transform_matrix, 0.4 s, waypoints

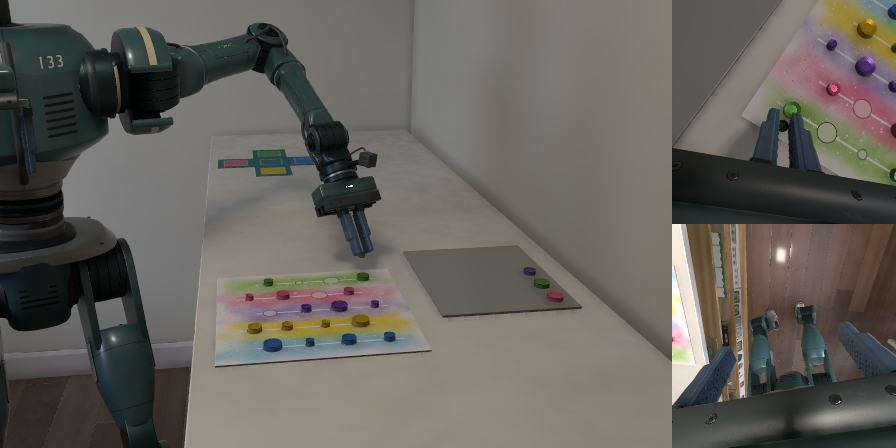R 347 -61 281, 0 0 -100, 0 -100 0, 110. L 279 521 52, 57 4 -82, 4 -100 -2, 12. Base. Camera 1334 -53 510, -85 42 -33, 45 90 0
right matrix: 1.000 -0.001 0.000 0.347 -0.001 -1.000 0.001 -0.061 0.000 -0.001 -1.000 0.281; gripper: 0.110
left matrix: 0.819 0.036 0.572 0.279 0.018 -0.999 0.036 0.521 0.573 -0.019 -0.819 0.052; gripper: 0.012
base: 0.000 0.000 0.000

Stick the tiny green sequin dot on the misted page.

left matrix: 0.798 -0.239 0.553 0.250 -0.204 -0.971 -0.126 0.428 0.567 -0.012 -0.824 0.044; gripper: 0.008
